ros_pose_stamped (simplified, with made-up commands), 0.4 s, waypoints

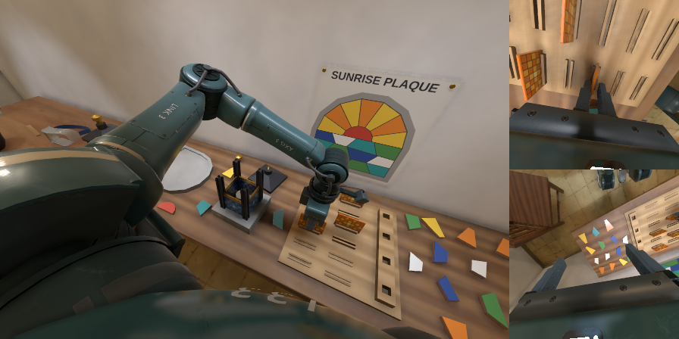R 373 -303 393, 0 0 -100, 0 100 0, 110. L 428 119 46, -1 0 -100, -98 -22 1, 14. Base. Head 39 42. Camera 94 52 521, 57 46 -67, 63 -78 0
right_pose: {position: {x: 0.3726, y: -0.3034, z: 0.3931}, orientation: {x: 0.000, y: -1.000, z: 0.000, w: 0.000}}
right_gripper: {position: 0.1100}
left_pose: {position: {x: 0.4278, y: 0.1189, z: 0.0457}, orientation: {x: 0.782, y: -0.624, z: -0.005, w: 0.001}}
left_gripper: {position: 0.0137}
base: {forward: 0.0000, left: 0.0000, turn_left: 0.000}
head: {pan: 0.682, tilt: 0.741}

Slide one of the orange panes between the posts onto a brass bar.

left_pose: {position: {x: 0.4278, y: 0.1190, z: 0.0459}, orientation: {x: 0.782, y: -0.624, z: -0.005, w: 0.001}}
left_gripper: {position: 0.0000}
base: {forward: 0.0000, left: -0.0002, turn_left: 0.000}
